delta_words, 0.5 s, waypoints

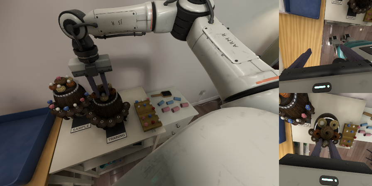R -169 310 307, 0 100 0, 95 0 32, 30. L -333 88 -140, 0 100 0, 83 0 56, 128. Base. Head -34 45. Camera 599, 0 71 71, 100 0 0

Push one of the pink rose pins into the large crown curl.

R right 7 up 22 away 1 ccw 1 L right 0 B500500500
